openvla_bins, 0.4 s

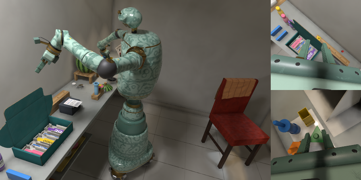R -321 -381 2126, 25 51 83, 81 35 -46, 33. L -502 -111 946, -68 70 23, -24 -51 83, 34. Base. Camera 888, 10 -86 -50

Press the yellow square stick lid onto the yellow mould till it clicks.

120 99 82 130 100 113 78 128 128 128 128 128 128 80 128 128 128
